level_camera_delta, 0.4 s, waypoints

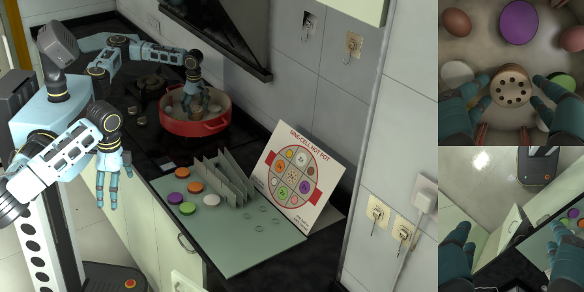R -276 875 1047, 0 100 0, 18 0 98, 112, tips 19 -66 131, 19 66 131, -19 66 131, -19 -66 131. L -101 1097 1826, 0 100 0, -78 0 -62, 62, tips 19 39 131, 19 -39 131, -19 -39 131, -19 38 131. Base. Camera 1213, 0 58 82, 100 0 0

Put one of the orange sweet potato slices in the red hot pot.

R500500500t500500500i500500500m500500500r500500500 L500491499500500500503t500501500i500498500m500498500r500502500 B500500500
